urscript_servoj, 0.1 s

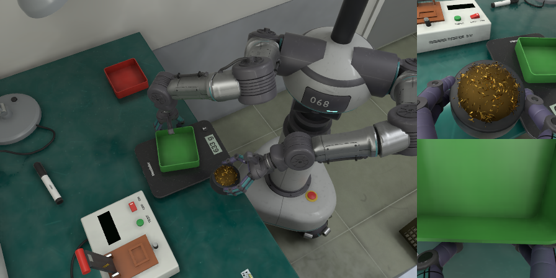R joints 120 -9 -68 114 67 -65 -38, 242 -376 14, -1 0 -100, 55 -83 0, 29, tips 0 -21 96, 8 20 97, -8 19 96. L joints 112 -2 68 81 98 17 -70, 376 -182 96, 31 -78 -54, -93 -36 -1, 59, tips 0 37 96, 8 -33 97, -8 -35 97. Torso joints 128. Camera 763 -118 844, -53 -15 -84, -28 96 1
servoj([2.0861, -0.1603, -1.1955, 1.9887, 1.1745, -1.1345, -0.6552]) # right
rq_move(166) # right
set_thumb([0.000, -0.021, 0.096]) # right
set_index([0.008, 0.020, 0.097]) # right
set_middle([-0.008, 0.019, 0.096]) # right
servoj([1.9607, -0.0271, 1.1939, 1.4203, 1.7186, 0.2945, -1.2175]) # left
rq_move(74) # left
set_thumb([0.000, 0.037, 0.096]) # left
set_index([0.008, -0.033, 0.097]) # left
set_middle([-0.008, -0.035, 0.097]) # left
set_torso([0.128])

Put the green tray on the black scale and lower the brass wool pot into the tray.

servoj([2.0779, -0.2127, -1.1710, 1.9807, 1.1864, -1.1425, -0.5984]) # right
set_thumb([0.000, -0.022, 0.096]) # right
set_index([0.008, 0.017, 0.097]) # right
servoj([1.9589, -0.0246, 1.1963, 1.4201, 1.7212, 0.2960, -1.2225]) # left
rq_move(118) # left
set_thumb([0.000, 0.005, 0.090]) # left
set_index([0.008, -0.008, 0.093]) # left
set_middle([-0.008, -0.009, 0.094]) # left
